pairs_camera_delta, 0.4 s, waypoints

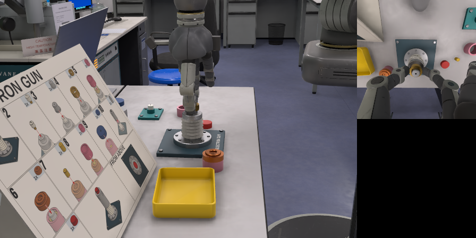R 31 -41 1032, 2 94 35, 17 -35 92, 29, tips 0 -29 176, 30 124 158, 0 23 178, -30 124 158. Camera 427, -2 -94 -34

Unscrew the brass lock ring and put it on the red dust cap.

position x=-1 y=+1 z=-1 rotation rx=-0.6 ry=-25.8 rz=-9.5 grip=-17 thumb thumb_x=+0 thumb_y=+15 thumb_z=-5 index index_x=+0 index_y=-13 index_z=+10 middle middle_x=+0 middle_y=-21 middle_z=-9 ring ring_x=+0 ring_y=-13 ring_z=+10
